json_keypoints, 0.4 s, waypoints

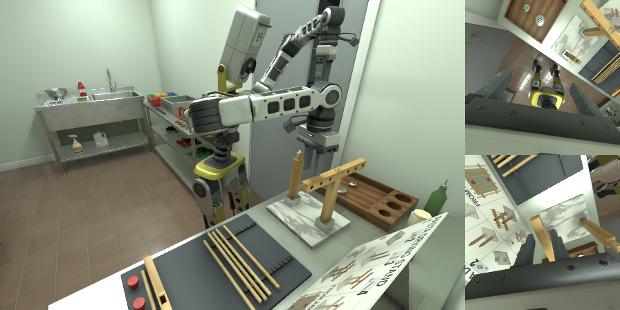R 478 -208 297, 1 0 -100, -84 55 -1, 30. L 380 136 501, 0 0 -100, 0 -100 0, 110. Base. Camera 604 -780 602, -52 73 -44, 81 58 0
{"right": {"points": [477.0, -208.3, 417.1, 499.1, -221.8, 297.3, 457.1, -194.4, 297.0]}, "left": {"points": [380.0, 136.0, 620.6, 380.1, 70.8, 500.7, 380.0, 200.8, 500.5]}, "base": [0.0, 0.0, 0.000]}

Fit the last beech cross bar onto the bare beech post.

{"right": {"points": [406.4, -350.4, 368.2, 421.9, -370.9, 248.3, 392.4, -330.3, 248.1]}, "left": {"points": [380.1, 136.0, 620.5, 380.3, 70.8, 500.6, 380.1, 200.8, 500.5]}}
